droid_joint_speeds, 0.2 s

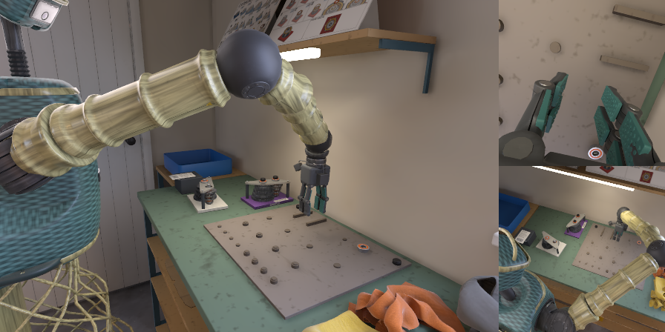R joints 118 35 44 89 -63 -64 -50, 831 -240 107, -1 2 -100, 100 -3 -1, 48. Torso joints 645. Base. Camera 236 -998 499, 42 87 -26, 90 -43 0

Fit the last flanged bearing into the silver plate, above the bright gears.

[-0.12, 0.13, -0.03, -0.36, 0.03, -0.08, -0.43, 0.57, 0.004, 0.000, 0.000, 0.00]
